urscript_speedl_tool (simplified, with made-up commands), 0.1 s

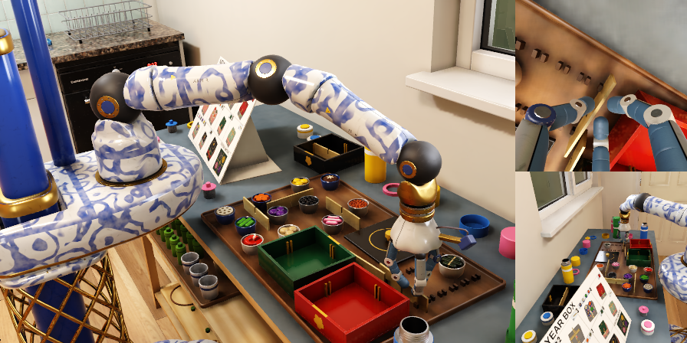R 240 671 862, 0 100 -1, -88 0 -47, 18, tips 0 -17 146, 14 8 146, -15 8 147. Base. Camera 725, -4 43 90, 100 8 0

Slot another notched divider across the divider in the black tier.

speedl(in_tool([-0.005, 0.004, 0.050, 0.00, 0.00, 0.00]), a=5)
rq_move(223)
set_thumb([0.000, 0.000, 0.000])
set_index([0.000, 0.000, 0.000])
set_middle([0.000, 0.000, 0.000])
set_base([0.000, 0.000, 0.00])
